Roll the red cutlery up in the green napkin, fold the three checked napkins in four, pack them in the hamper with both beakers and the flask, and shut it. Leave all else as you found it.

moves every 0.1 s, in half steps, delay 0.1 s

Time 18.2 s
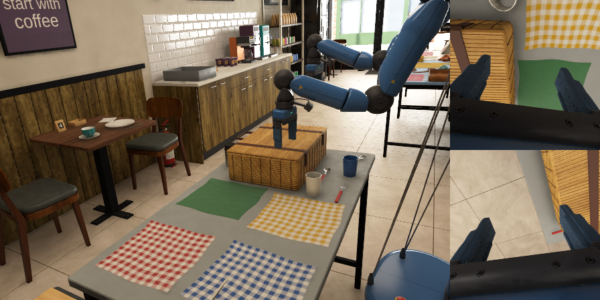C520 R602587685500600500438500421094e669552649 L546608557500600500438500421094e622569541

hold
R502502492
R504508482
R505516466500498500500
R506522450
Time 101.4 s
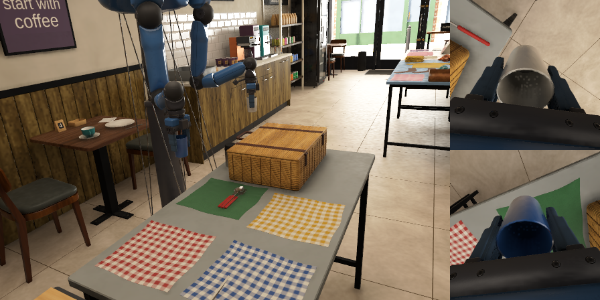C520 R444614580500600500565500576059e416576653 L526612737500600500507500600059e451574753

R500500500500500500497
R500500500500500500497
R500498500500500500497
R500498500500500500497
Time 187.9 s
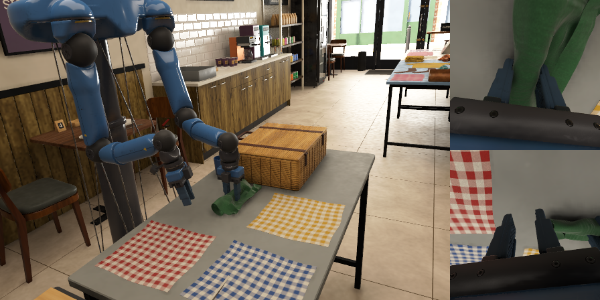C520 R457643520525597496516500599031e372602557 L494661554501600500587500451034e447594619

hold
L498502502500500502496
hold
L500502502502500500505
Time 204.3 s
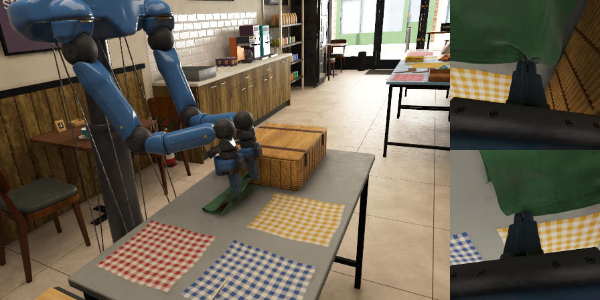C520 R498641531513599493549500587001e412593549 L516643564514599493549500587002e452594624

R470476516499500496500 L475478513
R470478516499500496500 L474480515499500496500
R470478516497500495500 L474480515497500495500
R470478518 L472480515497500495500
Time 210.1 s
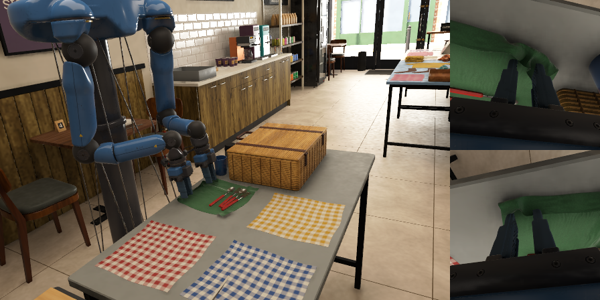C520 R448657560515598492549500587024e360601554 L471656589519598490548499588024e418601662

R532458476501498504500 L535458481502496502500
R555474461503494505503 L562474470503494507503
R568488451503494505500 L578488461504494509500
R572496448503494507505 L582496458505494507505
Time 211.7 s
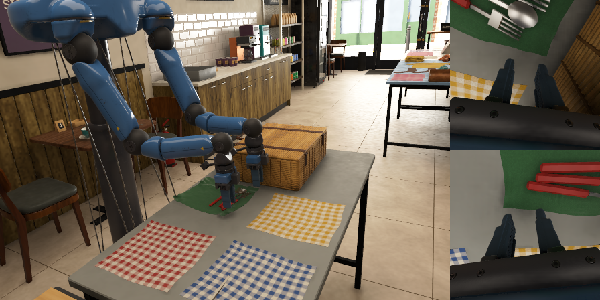C520 R491653527504600499536500593032e411593547 L520652565505600498536500593032e458590620

hold
L500500500
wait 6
L500500498
hold
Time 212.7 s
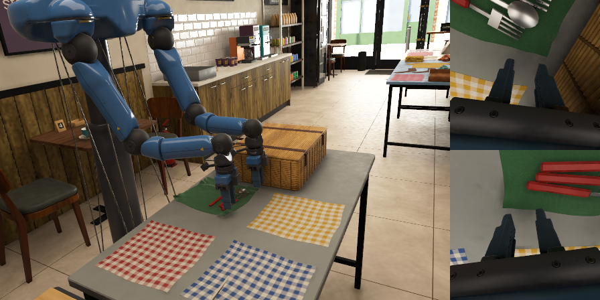C520 R491653527505600498536500593032e411593547 L520653565505600498536500593032e458590620

hold
hold
R500510498500504500500 L497508503500506500500
R501520496500506500497 L494520507500514500497
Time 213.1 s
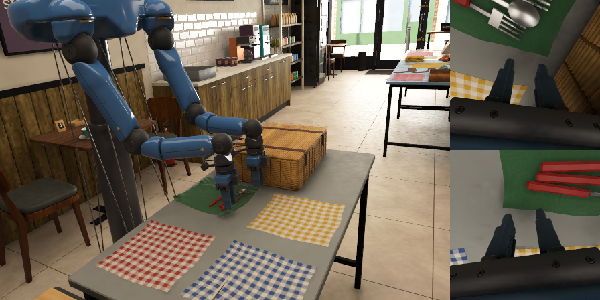C520 R491653527505600498536500593032e411593547 L520653565505600498537500593032e458590620

R501526494500506500500 L494528509500518500500
R501528494500506500500 L494528509500516500500
R501524496 L497522505500510500500
R500516498 L500516502
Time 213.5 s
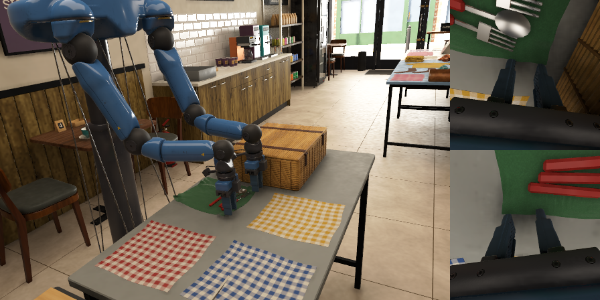C520 R492659526504600498541500591029e412593546 L519659566505600498547500588029e457591621

R500512500 L500512500500502500500
R500510500 L500510500
hold
hold
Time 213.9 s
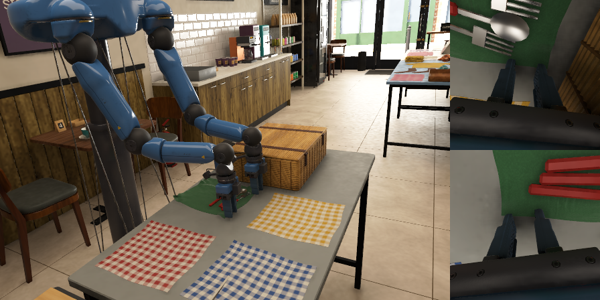C520 R492661526504600498541500591029e412593546 L519661566505600498549500587029e458591621

hold
R502506502500502500495 L498502498500500500496
R503506505500502500490 L497502495
R503506507500500500500 L497502495500500500496
R503506507500498500490 L499502494500500500496
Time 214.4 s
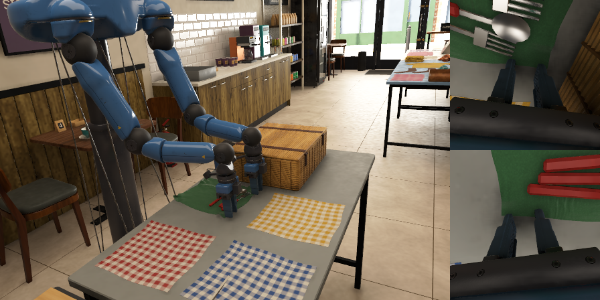C520 R492661526504600498542500591029e413592546 L519661566505600498549500587026e458591621

R503506505500500500494 L497502493
R503506507500500500490 L497502493500500500496
R504506509500500500493 L496502491
R506506511 L494502489500500500496
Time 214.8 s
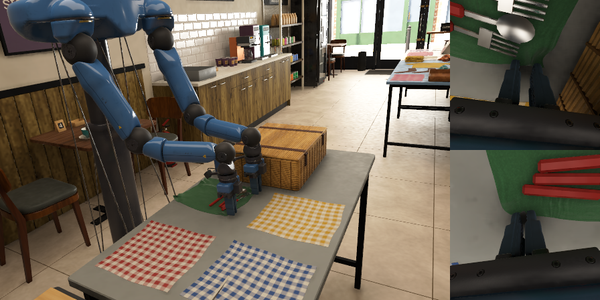C520 R493661527504600498541500591008e413592546 L518661565505600498549500587018e458591620

R505506507500500500495
L498502498500500500496
L500502500
L500502500500500500497
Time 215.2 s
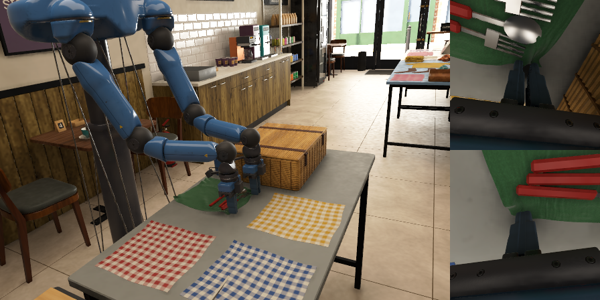C520 R494661529504600498541500591000e414592547 L517661563505600498549500587010e457590619

hold
L502502500500500500497
hold
hold
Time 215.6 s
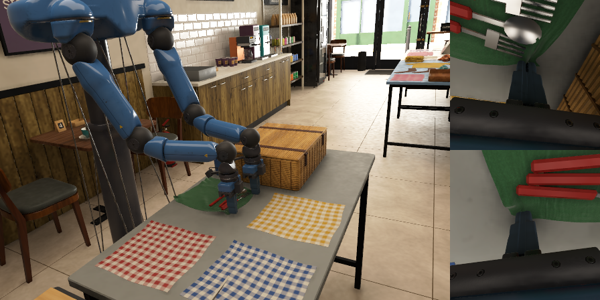C520 R494661529504600498541500591000e414592547 L517661563505600498549500587002e457590619

R498496502
R497488503500500500520
R497484503 L500502500500500500505
R497486505500500500534
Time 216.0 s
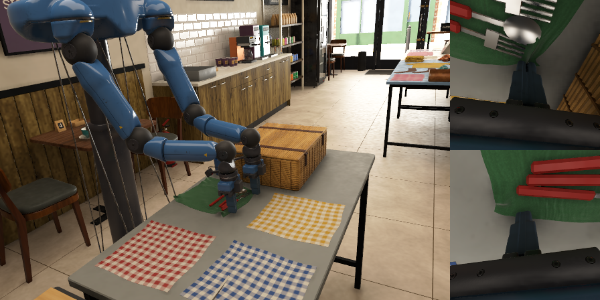C520 R493660529504600498541500591000e413592547 L517661563505600498549500587002e457590619

R497490505
R499494506
hold
hold
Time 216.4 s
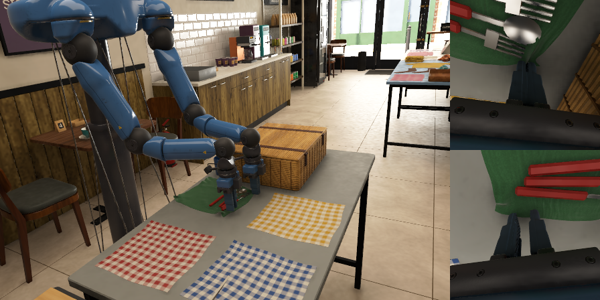C520 R493658530504600498541500591025e412593548 L517661563505600498549500587002e457590619

hold
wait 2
R495504495502490502500
R491510492503484507500
R493514494501488504500
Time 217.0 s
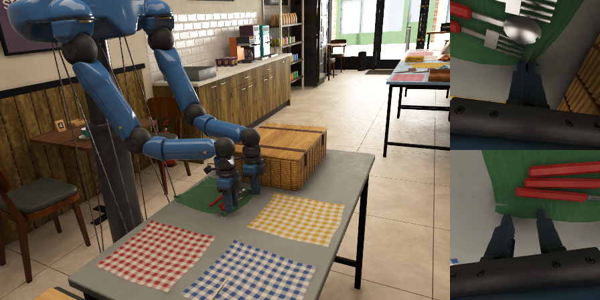C520 R492658530504600499538500592034e412593547 L517661563505600498549500587002e457590619

R498514498500494502500
R498514500
R500510500
hold
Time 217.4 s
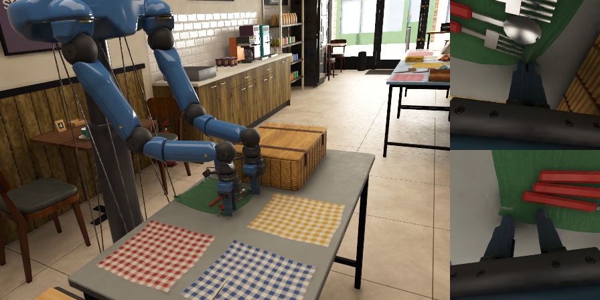C520 R492661529501600499533500594034e414592547 L517661563505600498549500587002e457590619

hold
R502506502500500500493
R503506505500500500490
R505506507500500500490
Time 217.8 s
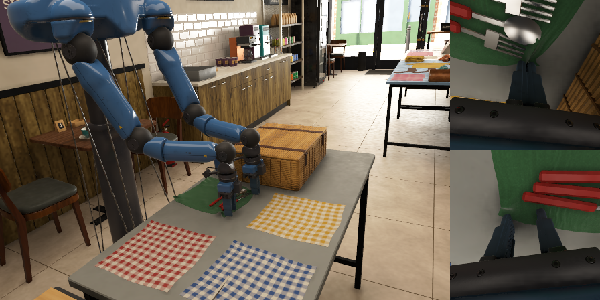C520 R492661529501600499533500594034e414592547 L517661563505600498549500587002e457590619

R505506507
R505506507
R505506507500500500490
R507506508500500500490
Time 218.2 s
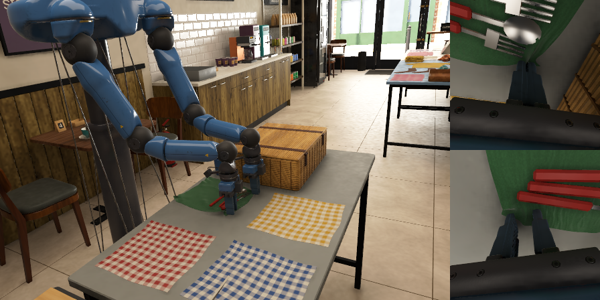C520 R493661530501600499533500594024e415592547 L517661563505600498549500587002e457590619

R506506509500500500493
R505506507500500500493
R502506502500500500495
hold
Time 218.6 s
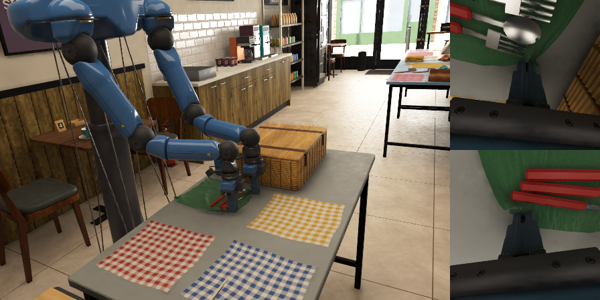C520 R494661532501600499533500595005e416591547 L517661563505600498549500587002e457590619

hold
hold
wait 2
R498498502499504496500 L500494502499496496500
R496490501498508491500 L497484503497494493500
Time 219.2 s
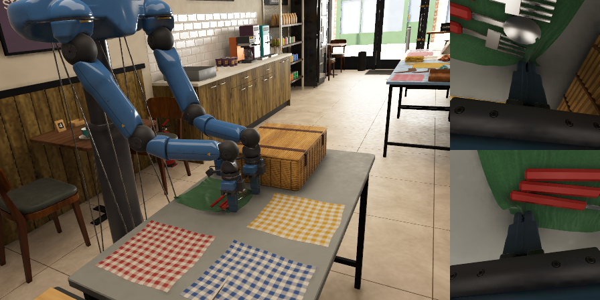C520 R494661532502600499533500594002e415592548 L517661564505600497548500588002e457591620

R493482503496510489500 L493478503496494491500
R491478504494508489500 L491476504496494491500
R489480506494504489500 L489478506496496491500
R489482506497502487500 L488480508494498491500
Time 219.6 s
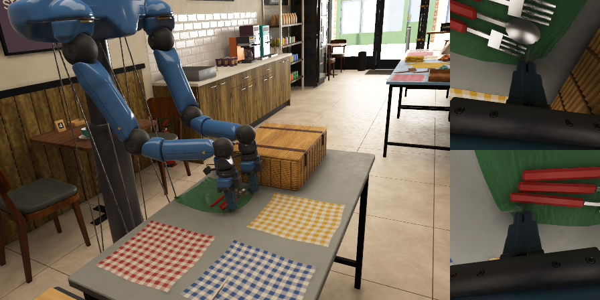C520 R493658532509600496538500592002e409594549 L516657564511599495545499590002e453594623

R489484506496502489500 L486482507494500491500
R486486507494500489500 L487482505496500489500
R486486507494500489500 L486484507496500489500
R486486507496500489500 L486484509494500491500
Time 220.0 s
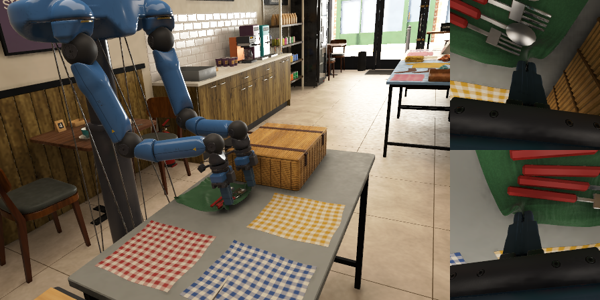C520 R490655534518598492539500592002e401598551 L513653566519598492544499590002e446597628

R486486509496500489500 L484484509494500491500
R486486509496500489500 L484486509496500489500
R486488507494500489500 L484488509496500489500
R484488507494500489500 L484488509494500491500
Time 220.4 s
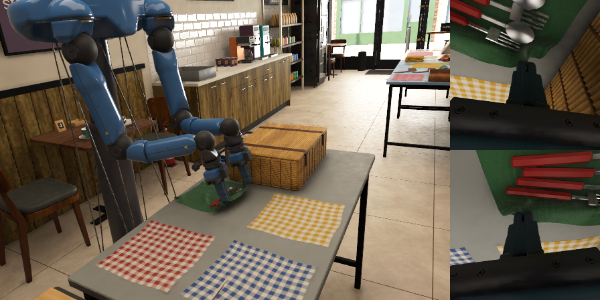C520 R487651536526596489539500592002e393600553 L510650568526596488544499590002e440599634

R484488509496500489500 L482488508494500491500
R484488509496500489500 L482486508496500489500
R484490509496500491500 L484486509496500489500
R484490509496500491500 L483488511494500491500
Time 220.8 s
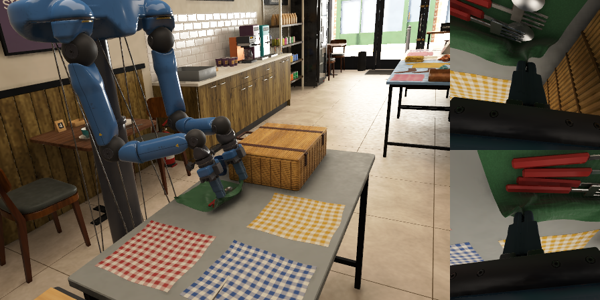C520 R483649538535592485539500592002e383602555 L505646570535592484544499590002e433601641

R486488507496500491500 L484488509496500491500
R489490506496500491500 L486488507496500491500
R493494505
hold
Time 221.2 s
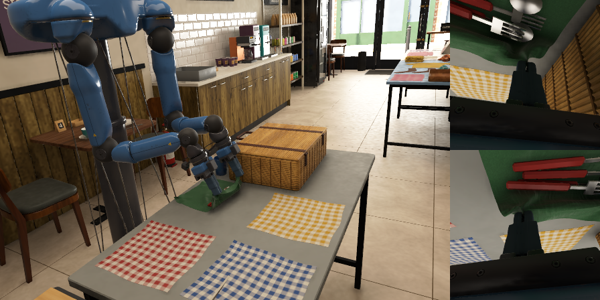C520 R481646539541590482539500592002e377602555 L503644572541589480544500590002e429602645

hold
hold
hold
hold
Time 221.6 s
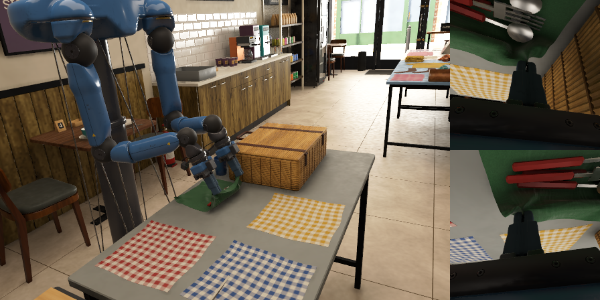C520 R480646539541589482539500592002e377602556 L502644572541589480544500590002e429602646

R493500503497502493500 L491500504497500493500
R487500505495504487500 L486500509495498487500
R482498508493502484500 L481500510493498484500
R482496508493502484500 L481498510493498484500
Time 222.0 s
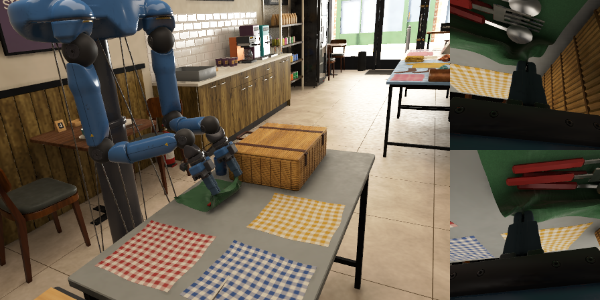C520 R479646540545587480541500591002e373602556 L501644573545587479543499590002e426602649

R482498508493504484500 L481500512493498484500
R484500509493504484500 L483502513491500484500
R484500509492500482500 L483504511491500484500
R484502507492500482500 L484504509491500484500
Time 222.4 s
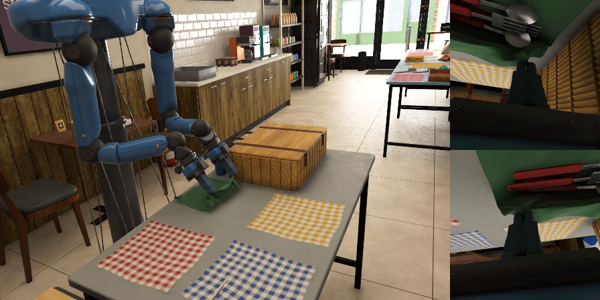C520 R475646542554580474543500590002e363601556 L497644575556579474542499591002e421602657

R484504507492500482500 L483506511492500482500
R484506507491500484500 L483508511492500482500
R484506507493500484500 L486508509493500484500
R489504506495500487500 L488506508495500487500
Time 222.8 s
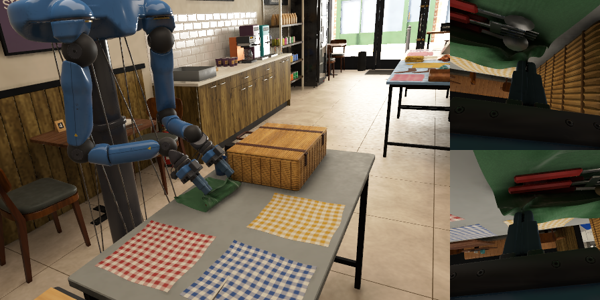C520 R471647544566569469543500591002e353600553 L493646578567568469542500591002e417600667

R493502503498500491500 L493504505
R498500502498500498500 L498500502498500498500
hold
L500500500
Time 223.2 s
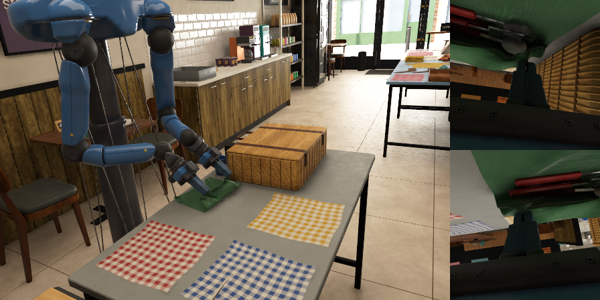C520 R470647545569565468542500591002e351599553 L492646579570564468542500591002e416600669

hold
R498502500 L498502502
R494502501499500496500 L495504505498500498500
R489504502497500493500 L492504509497500495500
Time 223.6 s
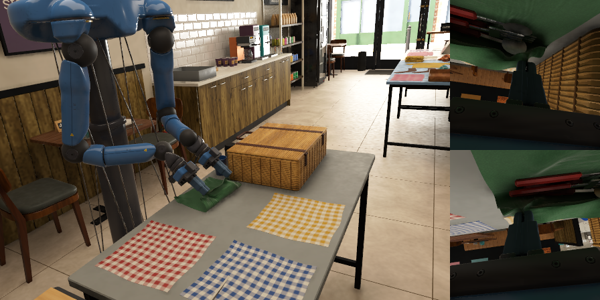C520 R470648544569564467543500591002e351599553 L491647579570564468542500591002e416599669

R489504504497500493500 L492504509497500493500
R489504504497500495500 L492504509497500493500
R489504502497500495500 L492506507497500495500
R494504501499500496500 L495504505499500496500
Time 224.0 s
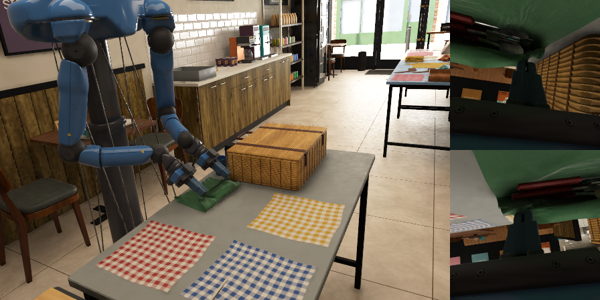C520 R467649545572560466542500591002e348598551 L490648581573560466542500591002e416599672

hold
hold
L500500500
hold
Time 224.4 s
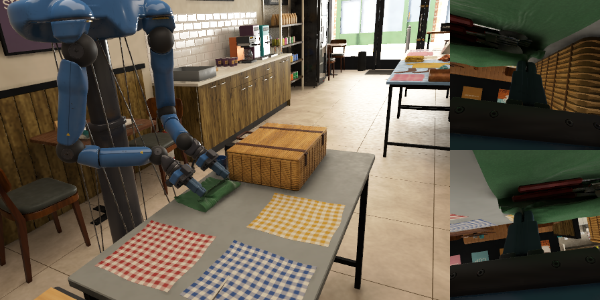C520 R467649545573559466542500591002e347598551 L489648581574558466542499591002e416598673

R498500500 L498500502
R494500499498500498500 L497502503
R494500501 L497502505498500498500
R494502501 L497502505
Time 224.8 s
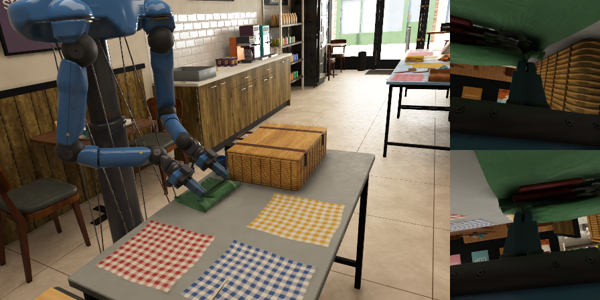C520 R466649545574558466542500591002e347598551 L489649582574558466542500591002e416598674

R494502501498502500524 L497502503500500498524
R496502499 L498500502
R498500498500500500500 L500500502500500500500
hold
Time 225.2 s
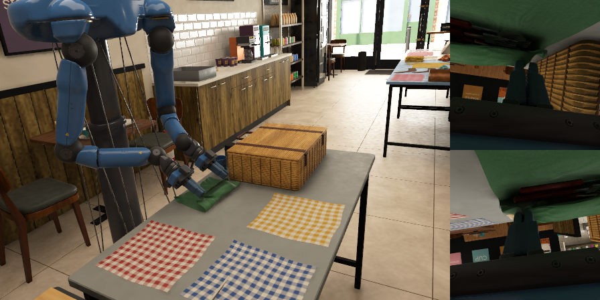C520 R466650545574558465543500590002e346598550 L488649582574557466542499591014e416598675

hold
R500500500
hold
hold
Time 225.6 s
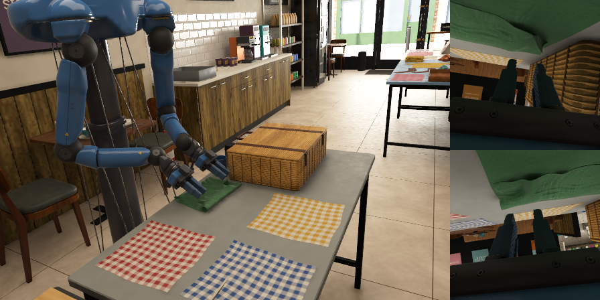C520 R465650545574558465543500590026e346598550 L488649582574557466542500591026e415598675

hold
hold
R491494504505500507500 L491494504504500509500
R481488510509500516500 L481488510508500518500
R476484515511502525500 L476484515512500523500
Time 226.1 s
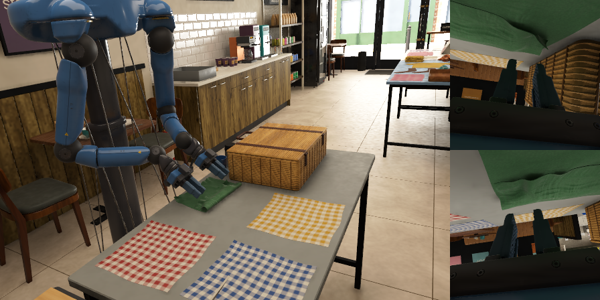C520 R463648546570563467543500590026e345597550 L486648583570563467542500591026e415598675

R472484517512502529500 L472486517513500527500
R471490520514502530500 L470492516514502530500
R469496522514502530503 L470496516514504530503
R469498522514504530500 L468498514514504530500
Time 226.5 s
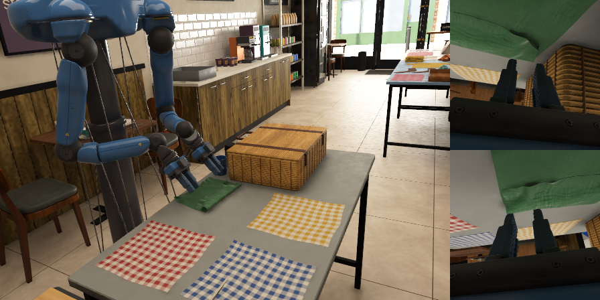C520 R458646550556578473544500590026e346598550 L481646587557578473543499590026e414598675

R467498522516504530500 L468500516516504530500
R469498522516504530500 L468500516516504530500
R469498522514506530504 L470498516514504530500
R473498521513504525500 L472500515513504525500
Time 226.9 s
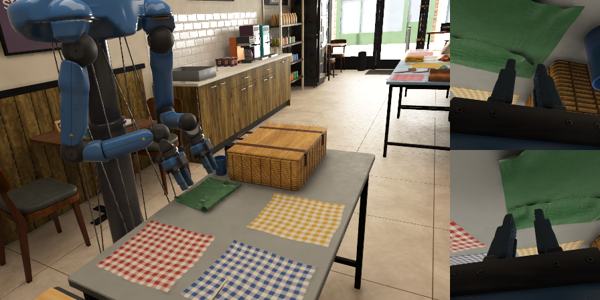C520 R450646556533593482547500588030e352599552 L472645591534592482547499588029e414599671

R476498517512502521500 L478500510512502521500
R483498511509502516500 L484498507509502516500
R491498506504502511500 L491498506506500509500
R495500503 L495500503503500505500
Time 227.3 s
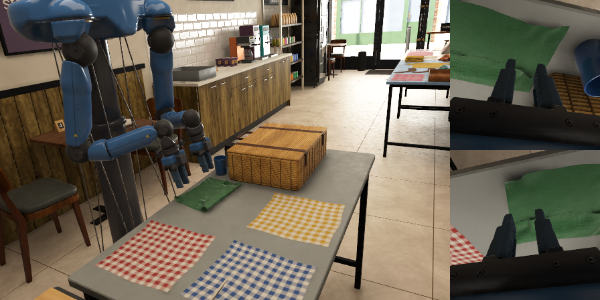C520 R446645558522597488548500587030e355600553 L469645592523597488548499587029e415600668

R498500502502500500500
hold
hold
R495508503503500505500 L496508507503500505503
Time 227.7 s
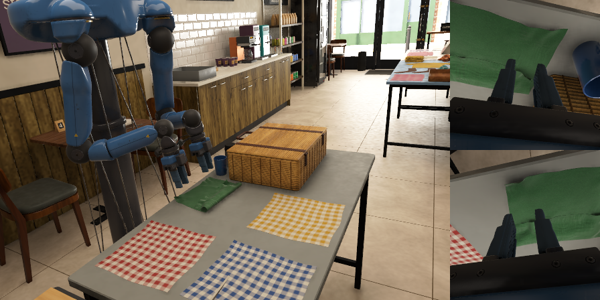C520 R445645559521597489549500587030e355600553 L469645593521597489549499587029e415600667

R491518506506500511503 L491518514506500511500
R484530509508500518500 L487528522509500516500
R479536512512500523500 L486536528512500521504
R477538512512500523500 L484538527512500523500
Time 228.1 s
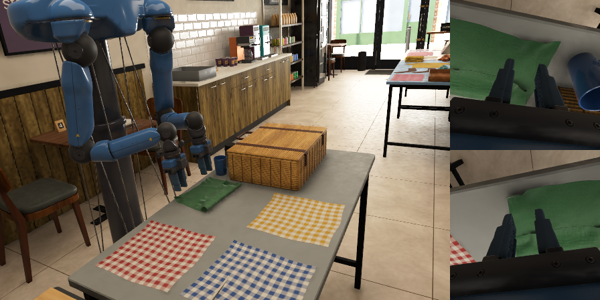C520 R443650560511599494549500587033e357600554 L466650596512599494549499587033e415600666

R479536510510500519500 L484536525510500521500
R487530505508500512500 L490530516508500512500
R493524503505500507500 L496524509505500505500
R498520502 L497520503
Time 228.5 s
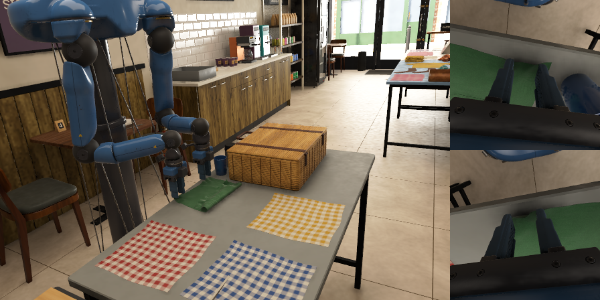C520 R439658562499600501549500587033e360601555 L464658601500600501549499587033e415600664

R500516500 L500516500
R500514500 L500514500
R500510500 L500512500
R500506500
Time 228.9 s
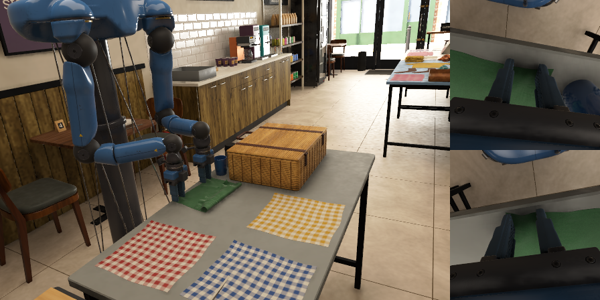C520 R439661562498600501549500587033e361601555 L464661601499600501549499587033e415600663

hold
hold
R502504502500500500494 L498504498500500502496
R503504505500500500490 L497504495
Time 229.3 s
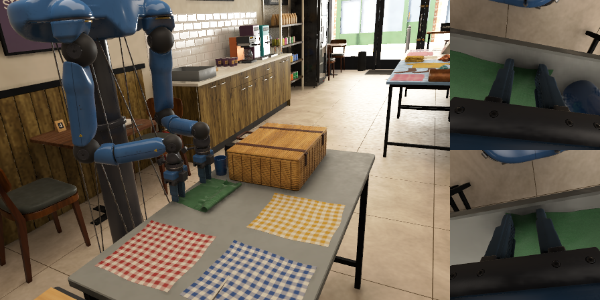C520 R439661562498600501549500587033e361601555 L464661601499600501549500587033e415600663

R503504507500500500490 L497504493
R503504507500500500490 L495504493
R503504507 L495504493500500500505
R503504507502500502490 L495504495502500500505
